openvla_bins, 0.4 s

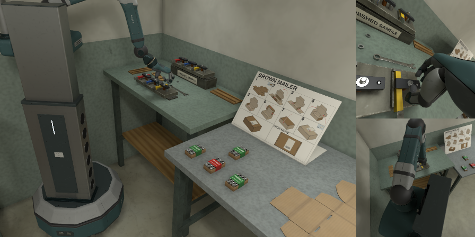R -75 -197 1585, 5 86 52, 100 -7 2, 13, tips 17 27 106, 18 67 108, 6 43 74. Base. Camera 1536, 4 -87 -50

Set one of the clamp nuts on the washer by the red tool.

135 94 167 125 103 119 35 128 128 128 128 128 128 128 128 128 128 128 128
